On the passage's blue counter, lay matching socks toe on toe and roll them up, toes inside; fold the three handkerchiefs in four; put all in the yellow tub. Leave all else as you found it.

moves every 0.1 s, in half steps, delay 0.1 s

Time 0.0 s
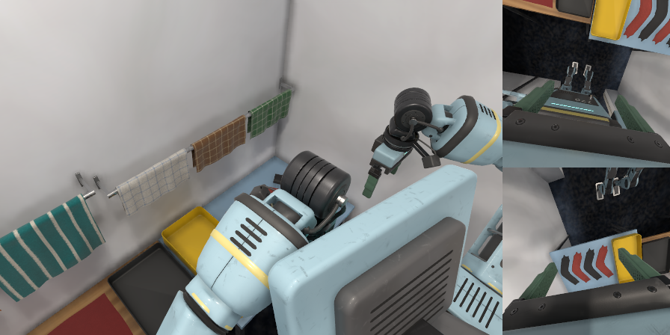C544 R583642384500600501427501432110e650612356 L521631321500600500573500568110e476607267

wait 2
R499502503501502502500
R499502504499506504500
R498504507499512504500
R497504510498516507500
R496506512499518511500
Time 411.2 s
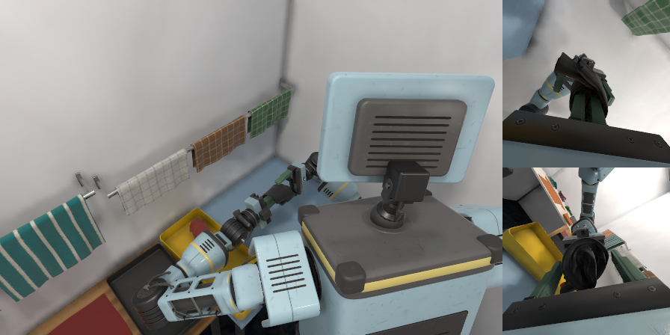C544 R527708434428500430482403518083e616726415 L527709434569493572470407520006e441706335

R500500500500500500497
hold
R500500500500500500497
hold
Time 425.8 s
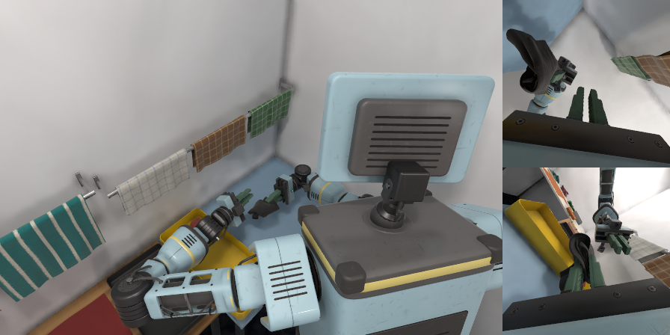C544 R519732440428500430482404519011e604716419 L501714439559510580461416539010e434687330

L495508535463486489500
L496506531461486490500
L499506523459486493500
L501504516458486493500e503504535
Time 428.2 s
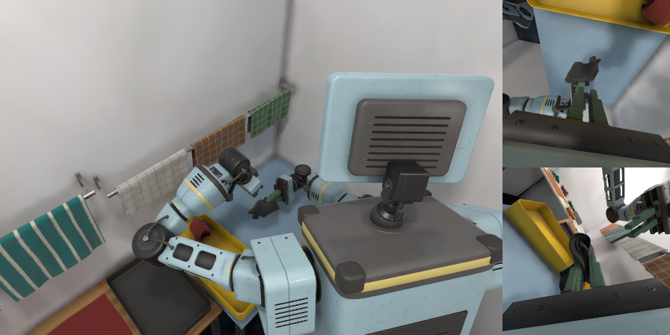C544 R519732440428500430482404519011e604716419 L504707430527593527430500572010e440683364

hold
L505514503500500500520
L510528505500500500540
L511534507
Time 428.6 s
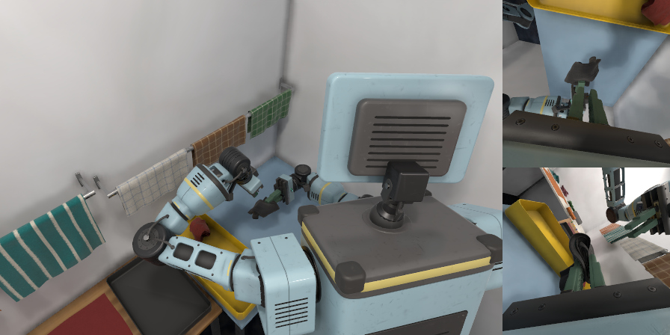C544 R519732440428500430482404519011e604716419 L504707430527593526430500572011e440683364

L511534509500500500540
L511532509502500499530
L511532507500500500536
L511532507500500500500
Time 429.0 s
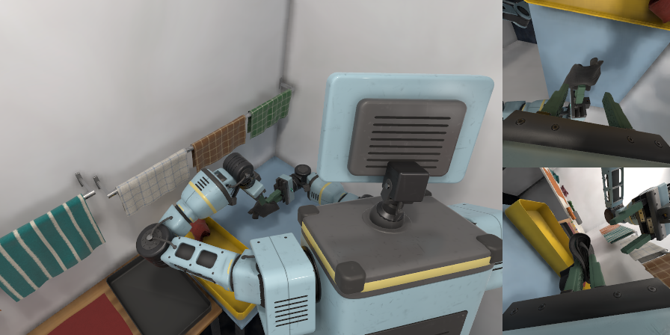C544 R519732441428500430482404519011e604716419 L507715432527593526430500572069e441687365

L511532509500500500527
L509530508
L509528508
L509528508
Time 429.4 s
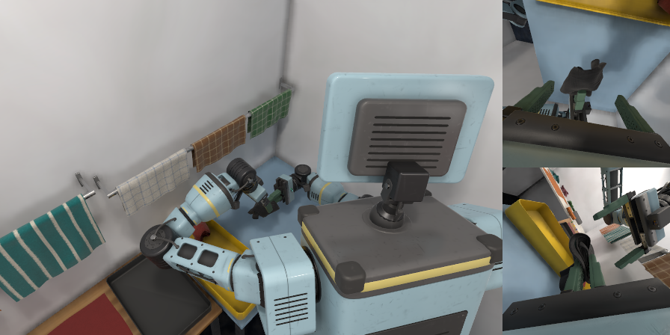C544 R519732441428500430482404519011e604716419 L509722434527593526430500572110e442690366

L509528508
L507526508
L509526508
L508526506
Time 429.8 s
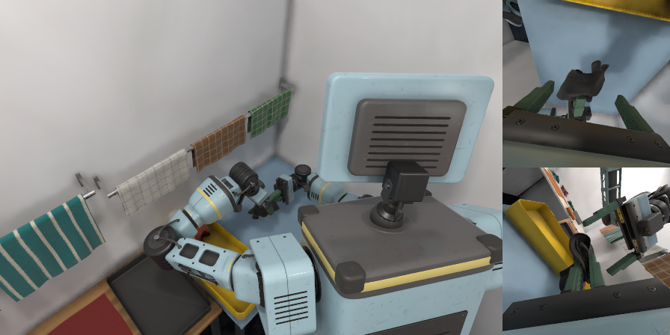C544 R519732440428500430482404519011e604716419 L511727435527593526430500572110e444693368

L506526506
L507526508
L507524508
L508524506
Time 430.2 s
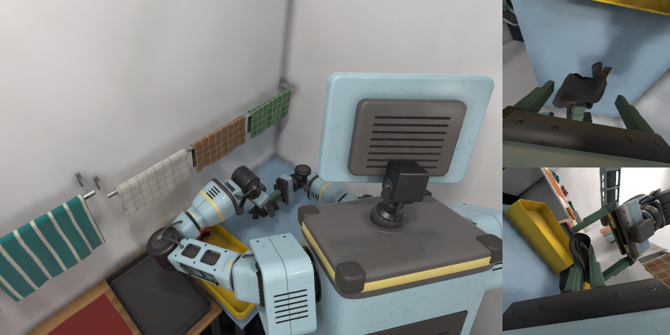C544 R519732440428500430482404519011e604716419 L512733437527593526430500572110e445696368

L506524506
L506522506
L506520506
hold
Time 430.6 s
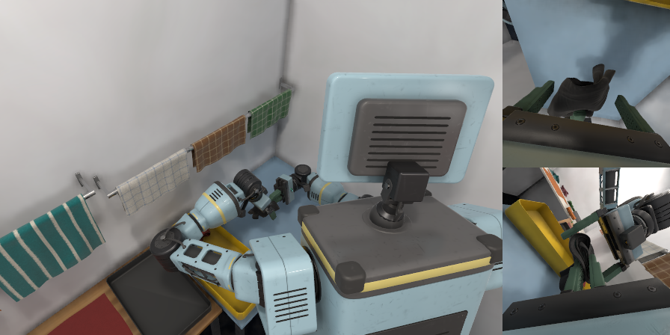C544 R519732440428500430482404519011e604716419 L514738438527593526430500572110e447698369

L501504502
L500500500
hold
L500500500500500500494
L500500500
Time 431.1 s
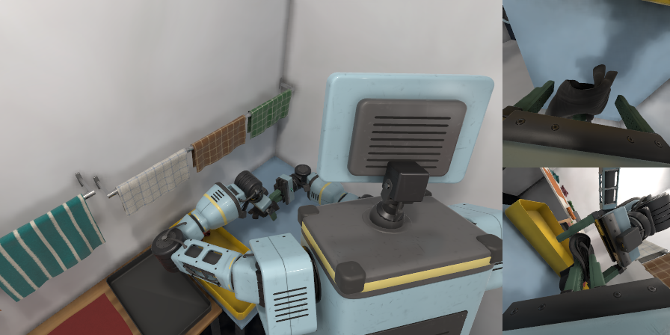C544 R519732440428500430482404519011e604716419 L515740439527593526430500572110e447699370

L499500498500500500494
hold
L500500500
L502500499500500500494
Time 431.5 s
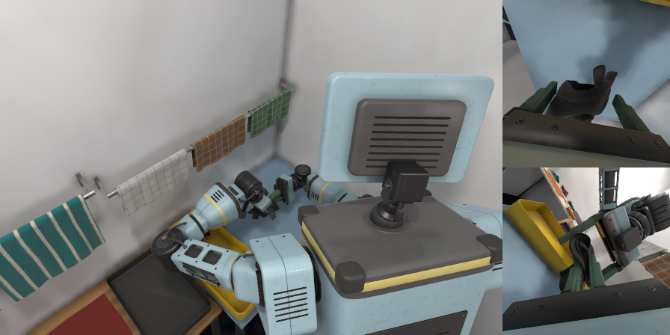C544 R519732440428500430482404519011e604716419 L514740439527593526430500572100e447699369

hold
L502500499500500500495
L500500500
L500500500500500500494
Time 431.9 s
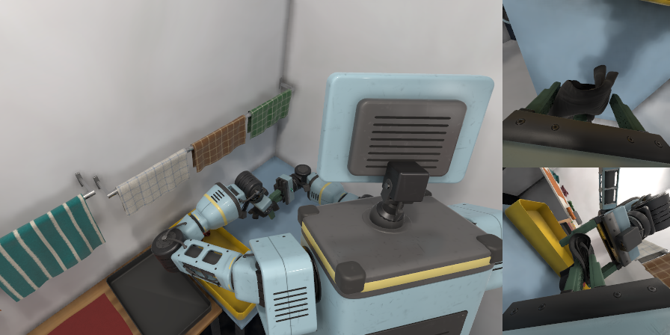C544 R519732440428500430482404519011e604716419 L515740439527593526430500572089e447699370

hold
L500500500500500500495
hold
hold
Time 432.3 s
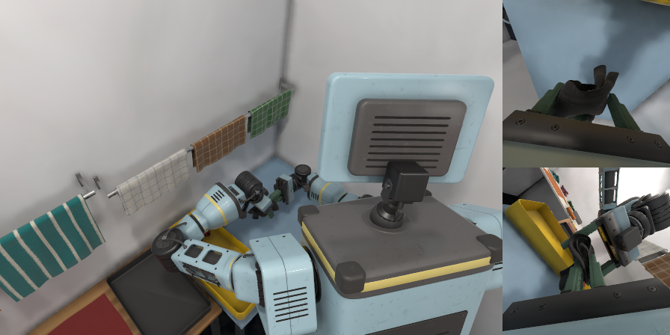C544 R519732441428500430482404519011e604716419 L515740439527593526430500572078e447699370

hold
L500500500500500500494
L501500497
L501500497500500500495
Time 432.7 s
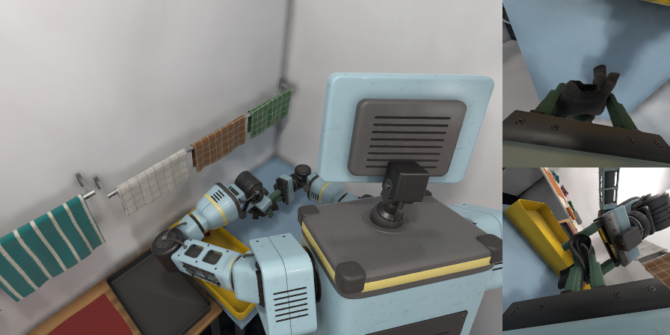C544 R519732441428500430482404519011e604716419 L515740438527593526431500572072e447699370

hold
hold
hold
L500500500500500500494
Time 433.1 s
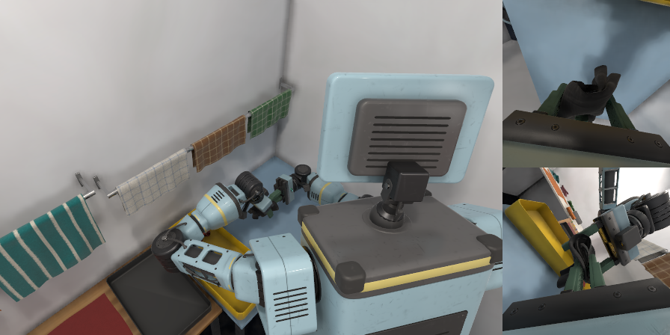C544 R519732441428500430482404519011e604716419 L515740438527593526430500572067e447699369

hold
L500500500500500500496
hold
L500500500500500500494
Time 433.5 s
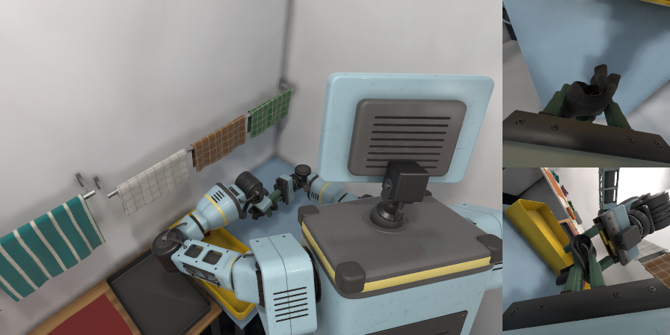C544 R519732441428500430482404519011e604716419 L515740438527593526431500572058e447699369

hold
L500500500500500500495
hold
L500500500500500500494
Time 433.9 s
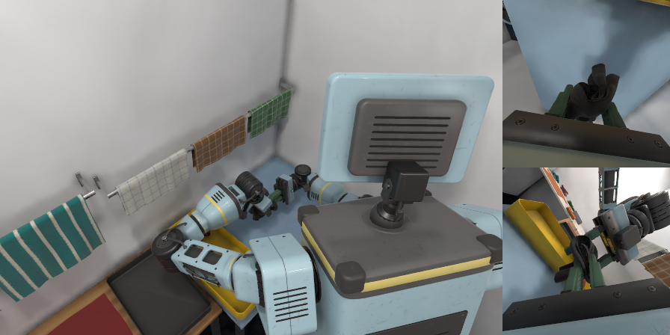C544 R519732441428500430482404519011e604716419 L515740438527593526431500572048e447699369

hold
L500500500500498500494
hold
hold
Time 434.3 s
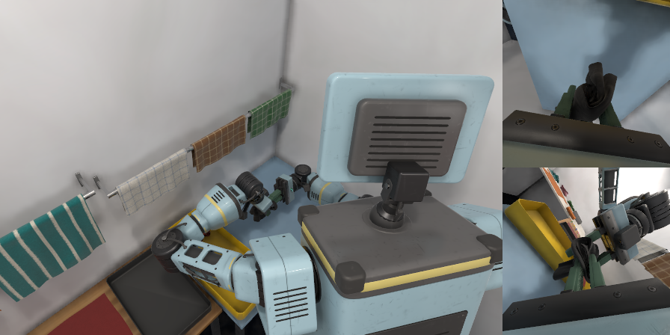C544 R519732441428500431482404519011e604716419 L515740438527593526430500572038e447699369

hold
hold
hold
hold
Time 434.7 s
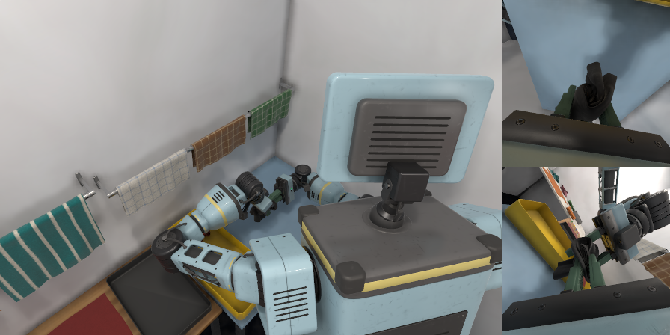C544 R519732441428500430482404519011e604716419 L515740438527593526430500572037e447699369

R499500498501500502506
hold
hold
R500500500500500500506 L502498499500500500497
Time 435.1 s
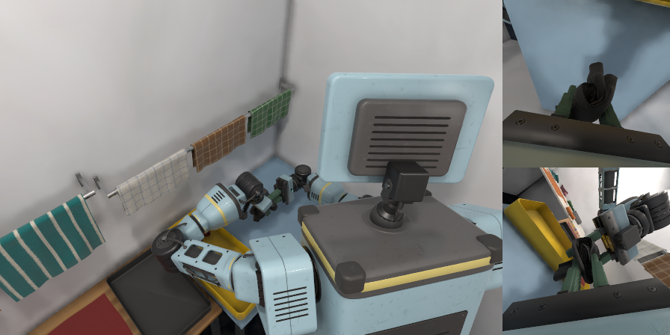C544 R519732441428500431482403519018e604716418 L515740438527593526430500571037e447699369

hold
hold
hold
R500500500500500500506
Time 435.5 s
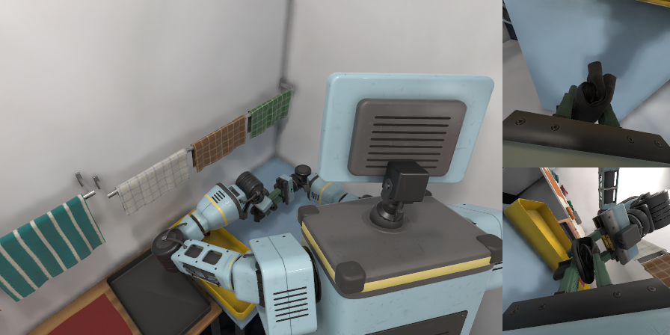C544 R519732441428500431482403519024e604716418 L515740438527593526430500571034e447699369

L500500500500500500497
L500500500500500500496
hold
R500500500500500500506
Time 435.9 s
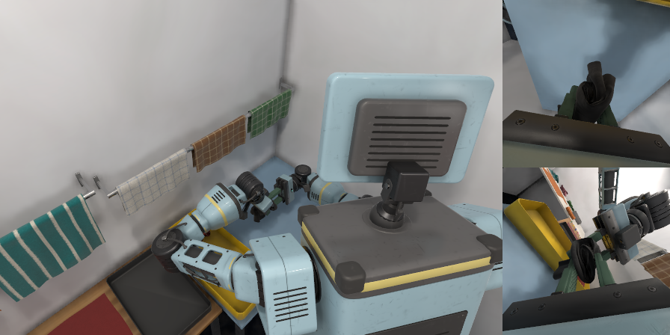C544 R519732441428500431482403519030e604716418 L515740438527593526430500572030e447699369

hold
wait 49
L497500499
R502500499 L497500499500500500497
R504500501 L495500497
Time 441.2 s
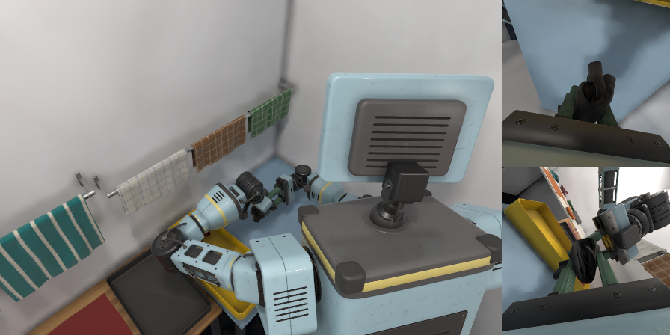C544 R519732441428500431482403519036e604716418 L515740438527593526430500571030e447699369

R506500504 L494500496500500500497
R508498506 L492500494
R510498505 L489498493
R513500506 L487498494500500500497
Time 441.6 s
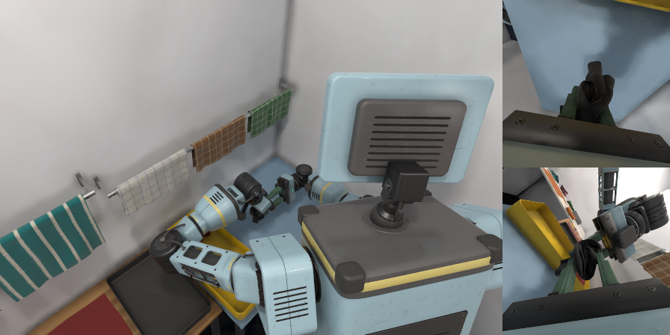C544 R520732441428500431482403519036e605717419 L514740437527593526430500572025e446699368

R513500508 L487498492
R513498508 L487500492
R513498508 L484500491
R511500507 L487500494
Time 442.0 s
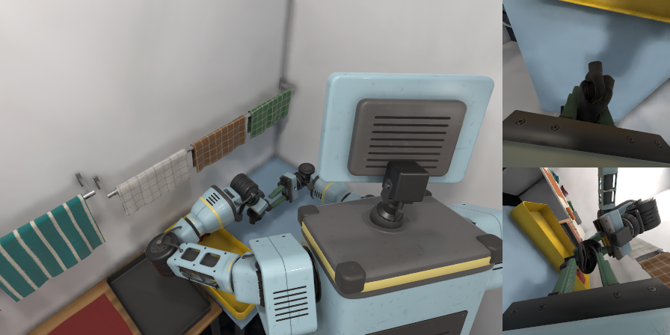C544 R523731443428500431482403519036e607717419 L511739435527593526430500571023e444698365

hold
hold
hold
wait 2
L485500494501488496500
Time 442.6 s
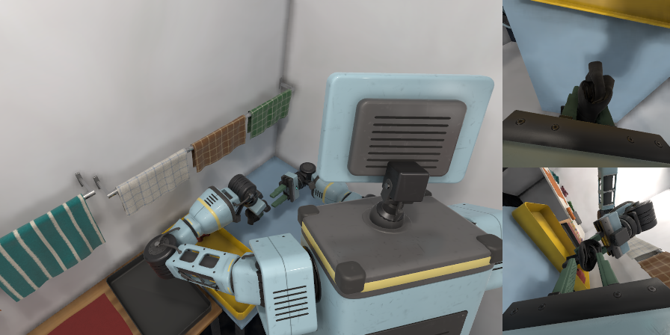C544 R524731444428500431482403519036e607717420 L509739434527593526430500572023e444697364

L473500490500476494500
L466500488499470492500
L467500490499468492500e484484465
L468500492499468492500
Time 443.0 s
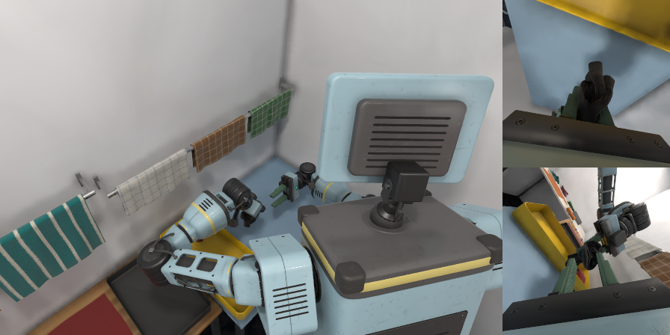C544 R524731444428500431482403519036e607717420 L504739432526592531419504558023e441696358

L470502491497468492500
L471504491497470492500
L470502491500470494500
L470502491500470494500
